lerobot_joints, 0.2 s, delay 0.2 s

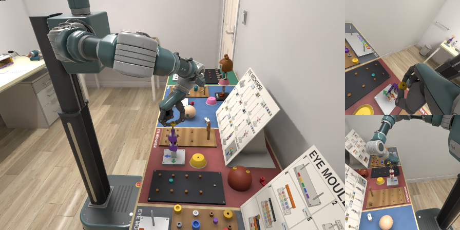R joints 95 39 -116 104 104 -102 -137, 406 -201 158, 8 -19 -98, -91 -41 0, 9, tips 18 30 106, 18 63 108, 7 44 65, -10 42 58, -22 41 52. Torso joints 749. Base. Camera 473 -872 615, -8 85 -52, 100 8 -4
{"j1.pos": 94.5, "j2.pos": 38.7, "j3.pos": -116.1, "j4.pos": 104.4, "j5.pos": 103.7, "j6.pos": -102.0, "j7.pos": -136.5, "grip.pos": 9, "thumb_x.pos": 18.0, "thumb_y.pos": 29.7, "thumb_z.pos": 106.0, "index_x.pos": 18.3, "index_y.pos": 62.6, "index_z.pos": 108.0, "middle_x.pos": 6.7, "middle_y.pos": 44.2, "middle_z.pos": 65.2, "ring_x.pos": -10.1, "ring_y.pos": 42.2, "ring_z.pos": 57.7, "little_x.pos": -21.6, "little_y.pos": 41.0, "little_z.pos": 52.4, "t1.pos": 749.4, "forward.pos": 0.0, "left.pos": 0.0, "turn_left.pos": 0.0}

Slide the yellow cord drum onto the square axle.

{"j1.pos": 94.2, "j2.pos": 39.0, "j3.pos": -116.0, "j4.pos": 104.0, "j5.pos": 104.2, "j6.pos": -101.8, "j7.pos": -135.8, "grip.pos": 7, "thumb_x.pos": 18.0, "thumb_y.pos": 30.4, "thumb_z.pos": 105.3, "index_x.pos": 18.7, "index_y.pos": 59.1, "index_z.pos": 106.4, "middle_x.pos": 6.8, "middle_y.pos": 44.3, "middle_z.pos": 67.5, "ring_x.pos": -10.2, "ring_y.pos": 42.0, "ring_z.pos": 58.6, "little_x.pos": -21.1, "little_y.pos": 40.8, "little_z.pos": 53.5, "t1.pos": 749.4, "forward.pos": 0.0, "left.pos": 0.0, "turn_left.pos": 0.0}
